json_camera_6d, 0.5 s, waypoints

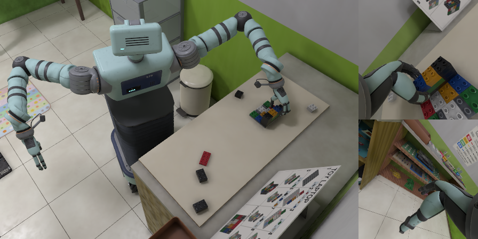R -577 160 1216, 0 60 80, 41 73 -55, 81, tips 13 -10 103, 18 89 104, 3 90 105. L 435 -44 1292, -2 61 79, -66 -60 45, 40, tips 12 -13 104, 20 -66 105, 5 -66 105. Base. Camera 1892, 0 -60 -80
{"right": {"position": [-0.577, 0.160, 1.216], "rotation": [0.914, -0.326, 0.241, 0.405, 0.732, -0.548], "gripper": 0.081, "thumb": [0.013, -0.010, 0.103], "index": [0.018, 0.089, 0.104], "middle": [0.003, 0.090, 0.105]}, "left": {"position": [0.435, -0.044, 1.292], "rotation": [-0.751, 0.511, -0.418, -0.660, -0.602, 0.450], "gripper": 0.040, "thumb": [0.012, -0.013, 0.104], "index": [0.020, -0.066, 0.105], "middle": [0.005, -0.066, 0.105]}, "base": [0.000, 0.000, 0.000]}

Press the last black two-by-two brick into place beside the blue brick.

{"right": {"position": [-0.576, 0.161, 1.216], "rotation": [0.914, -0.326, 0.240, 0.405, 0.732, -0.547], "gripper": 0.081, "thumb": [0.013, -0.010, 0.103], "index": [0.018, 0.089, 0.104], "middle": [0.003, 0.090, 0.105]}, "left": {"position": [0.439, -0.079, 1.215], "rotation": [-0.466, 0.695, -0.547, -0.885, -0.372, 0.281], "gripper": 0.046, "thumb": [0.013, -0.010, 0.105], "index": [0.020, -0.069, 0.106], "middle": [0.005, -0.069, 0.105]}, "base": [0.000, 0.000, 0.000]}
